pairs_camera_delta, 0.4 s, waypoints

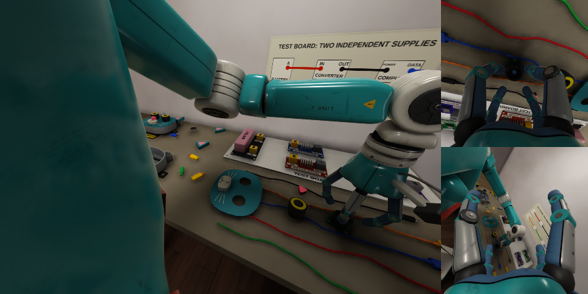R 239 -85 -139, -50 -28 82, 87 -16 47, 126, tips 0 -73 123, 72 0 123, 0 72 123, -72 0 123. L 256 124 298, -1 86 51, -78 31 -54, 46, tips 0 30 123, 29 0 123, 0 -29 123, -30 0 123. Base. Head 59 31. Camera 309, 0 -85 -52

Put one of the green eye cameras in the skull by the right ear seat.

R: position x=+0 y=+0 z=+0 | L: position x=+0 y=+18 z=+12 rotation rx=+0.0 ry=-0.4 rz=-0.2 thumb thumb_x=+0 thumb_y=+0 thumb_z=+0 index index_x=+0 index_y=+0 index_z=+0 middle middle_x=+0 middle_y=+0 middle_z=+0 ring ring_x=+0 ring_y=+0 ring_z=+0
